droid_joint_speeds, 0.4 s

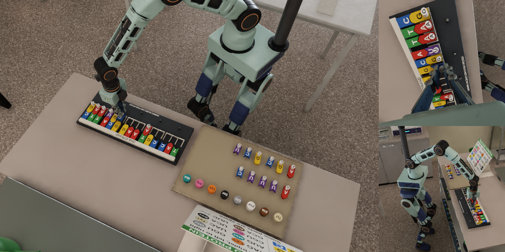R joints 22 51 6 87 -7 43 57, 564 -170 76, -1 0 -100, -94 -35 1, 13. Torso joints 413. Base. Camera 857 513 1188, -36 -33 -87, -71 71 2

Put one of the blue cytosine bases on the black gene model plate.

[-0.01, 0.05, -0.01, -0.03, 0.00, -0.03, 0.00, 0.94, 0.000, 0.000, 0.000, 0.000]
